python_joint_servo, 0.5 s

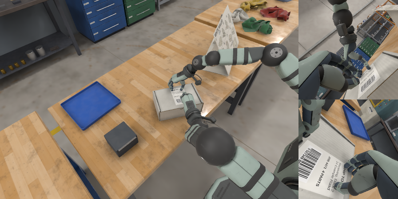R joints 116 14 46 63 28 -24 -57, 667 -84 96, 1 0 -100, 81 58 1, 36, tips 12 15 105, 17 65 106, 3 64 105, -11 64 102. L joints 127 11 22 112 -35 45 -56, 569 -23 131, 57 -43 -70, -57 42 -71, 14, tips 13 -26 105, 20 -53 106, 5 -53 106, -9 -34 56. Torso joints 616. Base. Camera 288 486 814, 47 -44 -76, -74 -67 -7
right.servo_j([2.028, 0.236, 0.811, 1.096, 0.483, -0.414, -0.991])
right.gripper.move(0.036)
right.move_thumb(0.012, 0.015, 0.105)
right.move_index(0.017, 0.065, 0.106)
right.move_middle(0.003, 0.064, 0.105)
right.move_ring(-0.011, 0.064, 0.102)
left.servo_j([2.220, 0.183, 0.392, 1.950, -0.610, 0.779, -0.984])
left.gripper.move(0.014)
left.move_thumb(0.013, -0.026, 0.105)
left.move_index(0.020, -0.053, 0.106)
left.move_middle(0.005, -0.053, 0.106)
left.move_ring(-0.009, -0.034, 0.056)
torso.move(0.616)
base.move(0.000, 0.000, 0.000)

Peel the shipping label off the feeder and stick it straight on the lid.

right.servo_j([2.015, 0.234, 0.804, 1.092, 0.485, -0.414, -0.993])
right.gripper.move(0.039)
right.move_thumb(0.013, 0.015, 0.105)
right.move_index(0.017, 0.065, 0.105)
right.move_middle(0.003, 0.068, 0.107)
left.servo_j([2.283, 0.230, 0.371, 1.907, -0.569, 0.669, -0.921])
left.gripper.move(0.030)
left.move_thumb(0.013, -0.017, 0.105)
left.move_index(0.020, -0.062, 0.106)
left.move_middle(0.005, -0.062, 0.106)
